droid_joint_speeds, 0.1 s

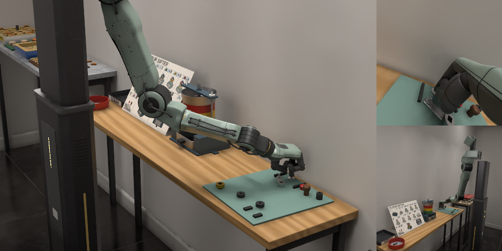R joints 46 13 64 50 -39 -58, 593 -336 31, 34 1 -94, 91 -26 32, 0, tips 28 53 96, 23 57 149, 8 53 89, -14 48 80. Torso joints 766. Base. Camera -797 -1855 966, 50 79 -35, 85 -53 0

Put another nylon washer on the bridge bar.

[0.08, 0.02, -0.07, 0.09, -0.03, -0.14, 1.00, 0.000, 0.000, 0.000, 0.000, 0.000, 0.000, 0.000, 0.000, 0.000, 0.000, 0.000, 0.000, 0.000, 0.000, 0.000, 0.00]
